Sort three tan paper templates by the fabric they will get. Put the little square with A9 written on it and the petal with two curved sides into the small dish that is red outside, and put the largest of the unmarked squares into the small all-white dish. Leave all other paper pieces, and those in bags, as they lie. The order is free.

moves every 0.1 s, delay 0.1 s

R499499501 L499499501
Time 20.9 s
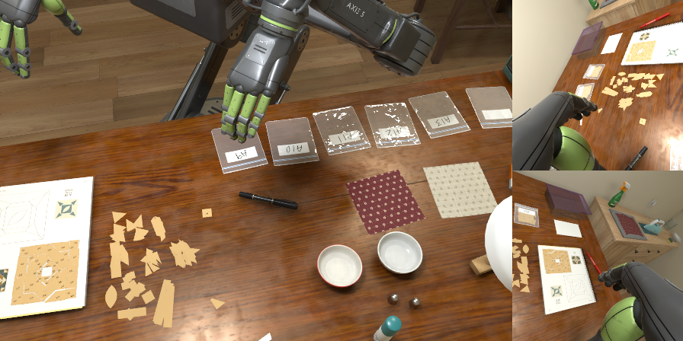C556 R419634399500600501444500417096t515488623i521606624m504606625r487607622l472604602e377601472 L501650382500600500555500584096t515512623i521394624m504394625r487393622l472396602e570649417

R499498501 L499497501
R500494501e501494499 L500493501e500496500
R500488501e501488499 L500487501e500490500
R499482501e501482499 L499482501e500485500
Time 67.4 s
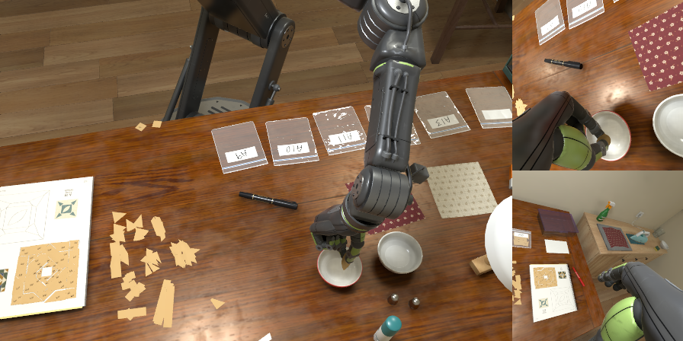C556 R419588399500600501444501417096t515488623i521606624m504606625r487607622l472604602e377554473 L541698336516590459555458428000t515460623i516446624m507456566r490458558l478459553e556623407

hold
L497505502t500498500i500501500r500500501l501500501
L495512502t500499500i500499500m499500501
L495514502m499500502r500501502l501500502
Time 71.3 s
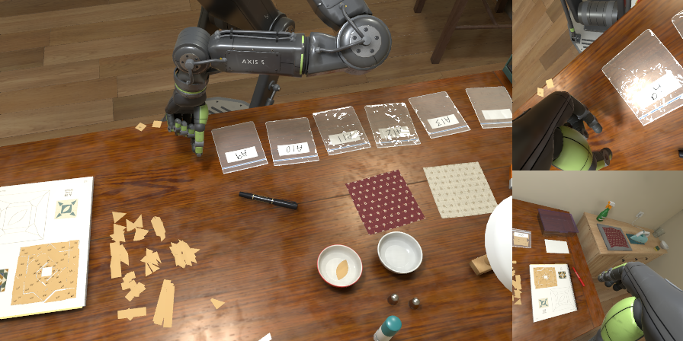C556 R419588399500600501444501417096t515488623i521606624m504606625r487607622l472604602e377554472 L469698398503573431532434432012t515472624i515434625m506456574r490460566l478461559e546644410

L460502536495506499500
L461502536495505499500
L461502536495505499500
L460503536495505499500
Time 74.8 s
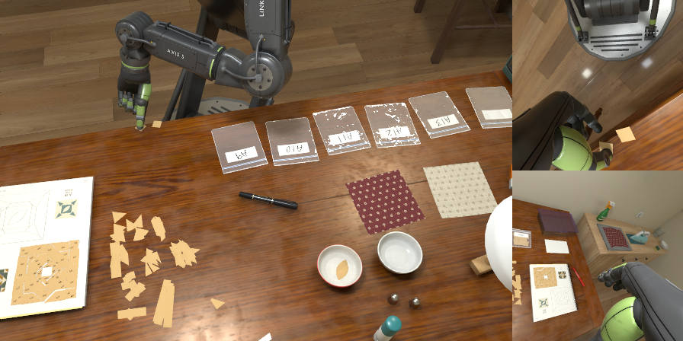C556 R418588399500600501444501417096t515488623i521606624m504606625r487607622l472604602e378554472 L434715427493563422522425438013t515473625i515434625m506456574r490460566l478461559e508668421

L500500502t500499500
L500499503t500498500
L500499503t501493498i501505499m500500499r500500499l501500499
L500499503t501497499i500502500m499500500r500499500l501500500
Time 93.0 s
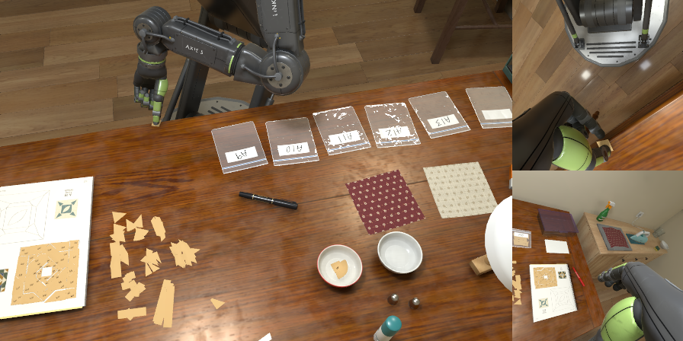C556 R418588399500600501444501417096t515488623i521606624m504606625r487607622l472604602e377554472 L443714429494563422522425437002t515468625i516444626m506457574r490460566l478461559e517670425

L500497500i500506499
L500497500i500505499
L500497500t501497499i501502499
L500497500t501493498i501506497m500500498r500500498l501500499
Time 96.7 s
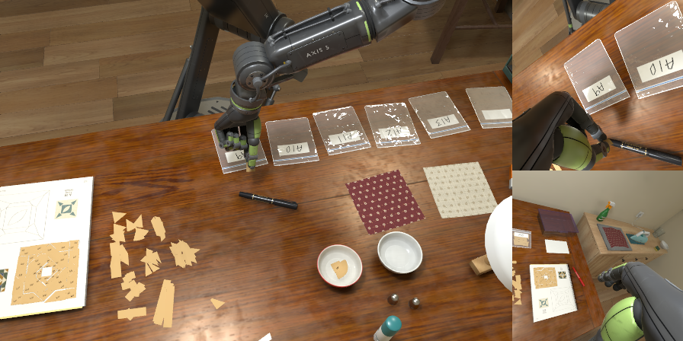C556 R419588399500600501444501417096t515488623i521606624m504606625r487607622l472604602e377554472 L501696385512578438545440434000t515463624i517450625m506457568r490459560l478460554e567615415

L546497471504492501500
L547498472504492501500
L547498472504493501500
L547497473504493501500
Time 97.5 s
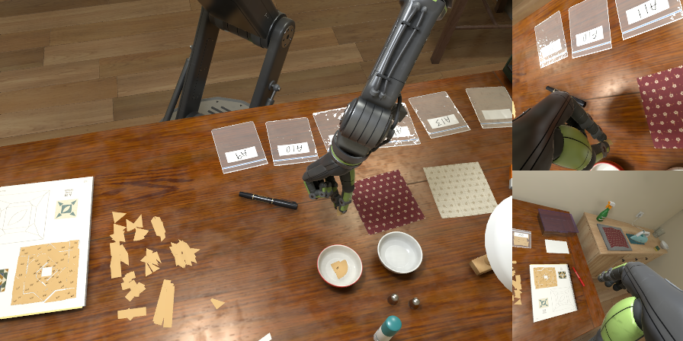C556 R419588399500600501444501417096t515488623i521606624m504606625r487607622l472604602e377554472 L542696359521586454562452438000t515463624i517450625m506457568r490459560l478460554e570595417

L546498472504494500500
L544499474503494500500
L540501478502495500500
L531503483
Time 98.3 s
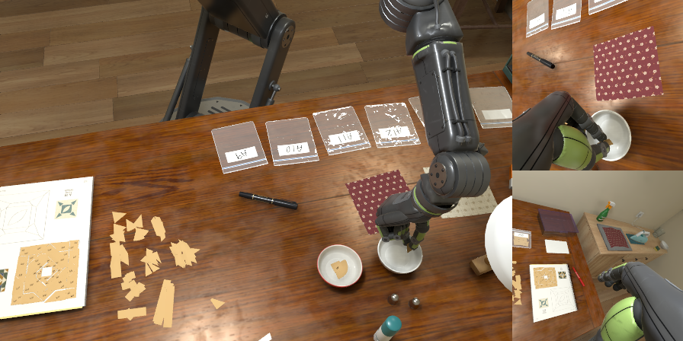C556 R419588399500600501444501417096t515488623i521606624m504606625r487607622l472604602e377554473 L570699343523590463569458441000t515463624i517450625m506457568r490459560l478460554e564618412

hold
Lt500496499i501506498r500500501
Lm500500501
L498502502
L497507503t500496499
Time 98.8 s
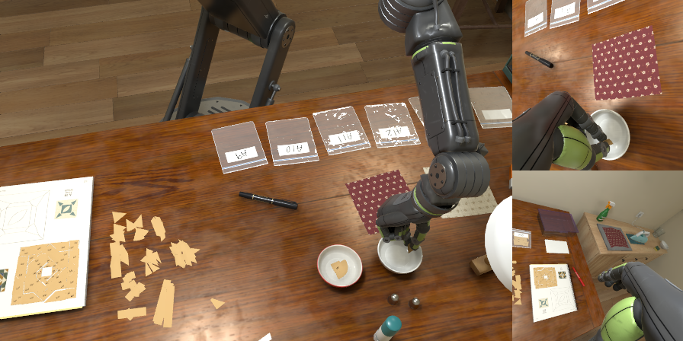C556 R419587399500600501444501417096t515488623i521606624m504606625r487607622l472604602e377554473 L570699343524590463569458441000t515463624i517450625m506456568r490459560l478460554e564618412

L497512503t500497499i500505498l501500501
L497513503m500501501r500500501
L497511503l500500501
L499507502m500500502r500500501l500500501
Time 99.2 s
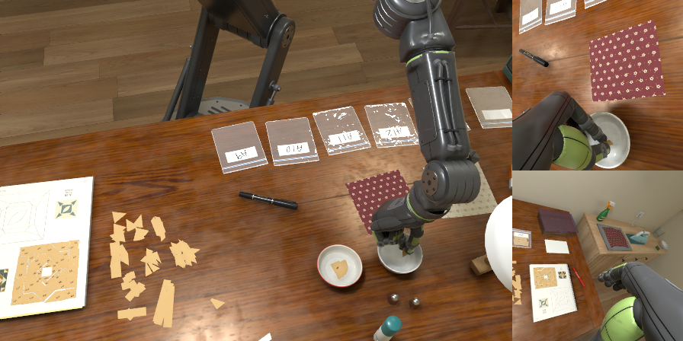C556 R419588399500600501444501417096t515488623i521606624m504606625r487607622l472604602e377554473 L569705343524590463569458441000t515465625i517452625m506456569r490459561l479460555e562621412

L499504502r500500501l500500501
L499501502
Lt500496499i500501500m500500501r500500501l500500501
Lt500499500i499495501m500500502r500500502l500500502
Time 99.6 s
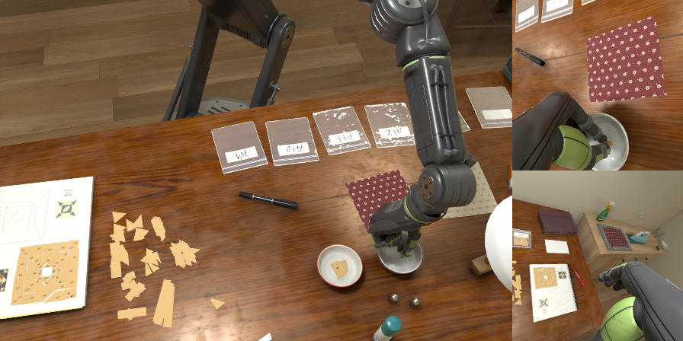C556 R419588399500600501444501417096t515488623i521606624m504606625r487607622l472604602e377554473 L569707343524590463569458441000t515465625i517452624m506456570r490459562l478460556e561623411

Lt500502500i498487502m500500503
Lt500503500i498484502m500500503r500500502l500500502
Li498485501
Li499490500r500501501
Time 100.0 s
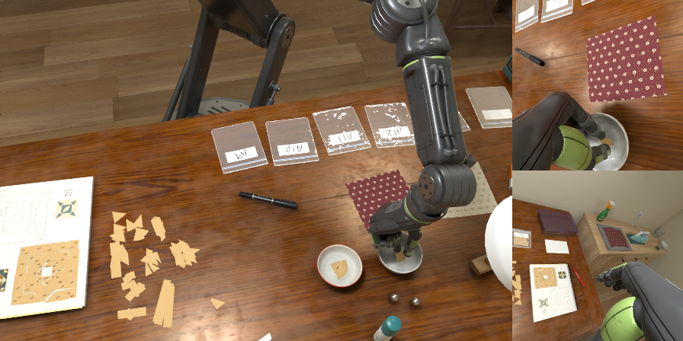C556 R419588399500600501444501417096t515488623i521606624m504606625r487607622l472604602e377554473 L569707343524590463569458441003t515467625i516442627m506456574r490459565l478460559e561623411

Li500499498r500501501
Ll501501501
hold
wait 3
L500492502
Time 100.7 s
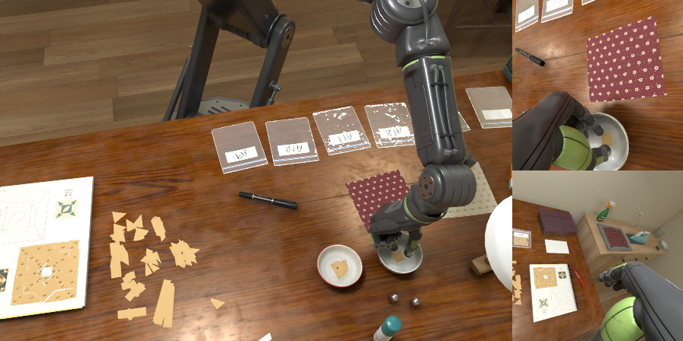C556 R419588399500600501444501417096t515488623i521606624m504606625r487607622l472604602e377554473 L569707343524590463569458441006t515468625i515438626m506456574r490460566l479461560e561623411

L500483502500501500500t500501500
L499470504
L498460507t500503500i500497500
L498463509t500503500
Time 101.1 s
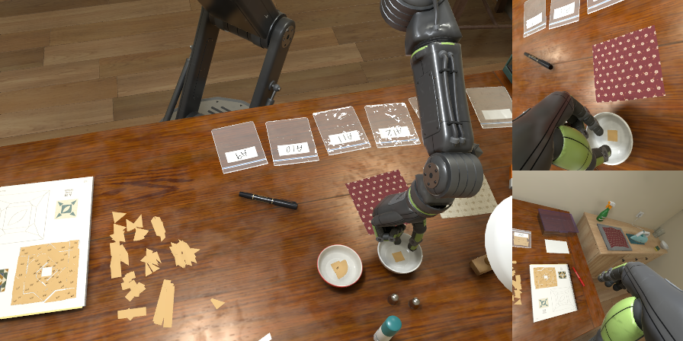C556 R419588399500600501444501417096t515488623i521606624m504606625r487607622l472604602e377554473 L569698344524590463568457441006t515469625i515438626m506456574r490460566l479461560e564618413

L498473510t500504500i499495500
L498479510t500504500
L498480510t500504500i500496500
L497480512t500504500i500496500
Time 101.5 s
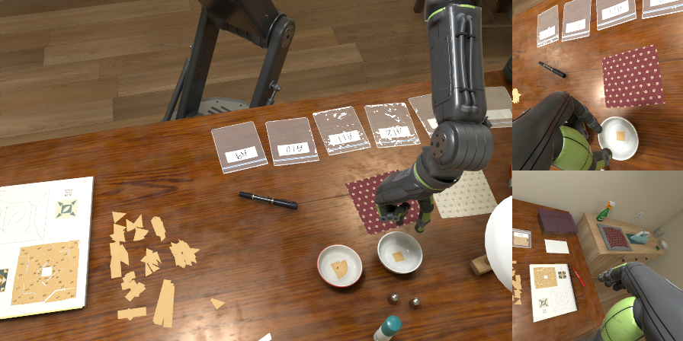C556 R419587399500600501444501417096t515488623i521606624m504606625r487607622l472604602e377554473 L568686347524590463568457441013t515473625i515434626m506456574r490460566l479461560e569603416

L497480514t500504500i500496500
L498481515t501505500i500495500
L497481515t500504500i500496500
L497482515500499501500t500505500i500495500
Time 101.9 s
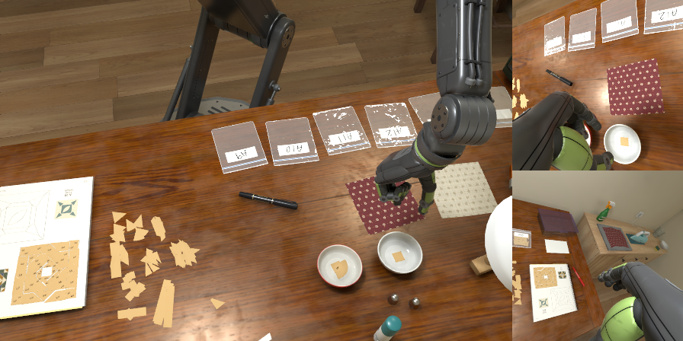C556 R419588399500600501444501417096t515488623i521606624m504606625r487607622l472604602e377554473 L567678353524590463568457440021t515478625i515428626m506456574r490460566l479461560e570590418

L497483515t500504500i500496500
L497484514t500504500i500496500
L498486513t500504500i500497500
L498490510
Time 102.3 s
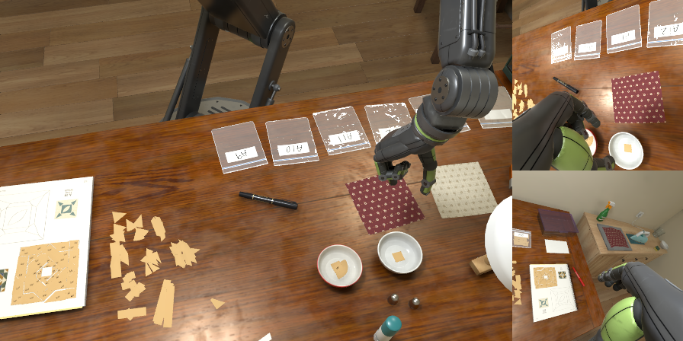C556 R419588399500600501444501417096t515488623i521606624m504606625r487607622l472604602e377554472 L566672359523590463569458441029t515483625i515423626m506456574r490460566l479461560e570579422

L499493506
L500496503i500499500
hold
hold
L499498502
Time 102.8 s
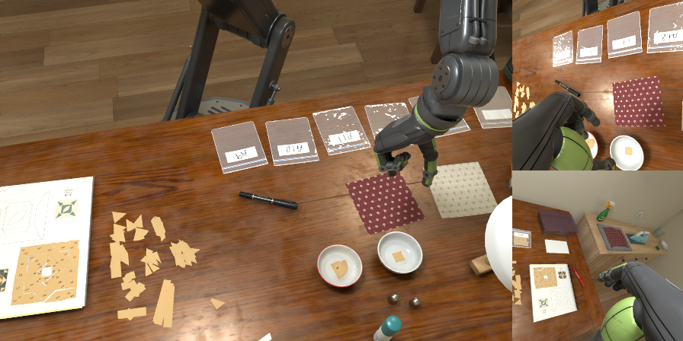C556 R419588399500600501444501417096t515488623i521606624m504606625r487607622l472604602e377554472 L565670360523590463569458441032t515486625i515421626m506456574r490460566l479461560e570576424

L499498502
hold
hold
hold
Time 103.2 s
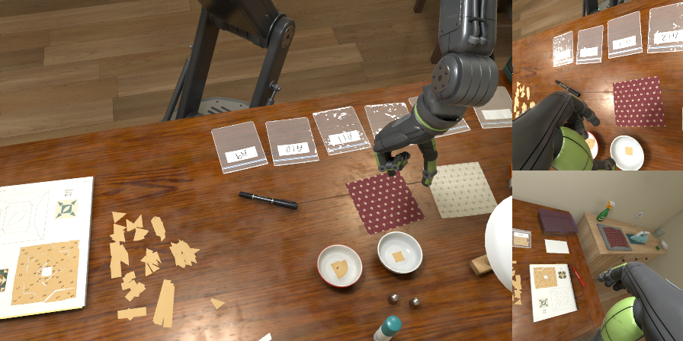C556 R419588399500600501444501417096t515488623i521606624m504606625r487607622l472604602e377554472 L565669361523590463569458441032t515486625i515421626m506456574r490460566l479461560e570576425

hold
hold
hold
hold
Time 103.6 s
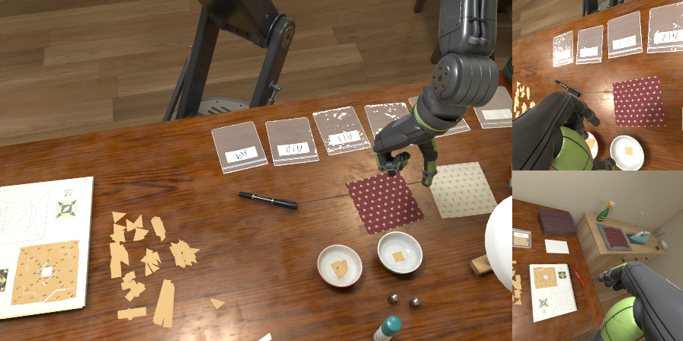C556 R419588399500600501444501417096t515488623i521606624m504606625r487607622l472604602e377554472 L565669360523590463569458441032t515486625i515421626m506456574r490460566l479461560e570576425

done
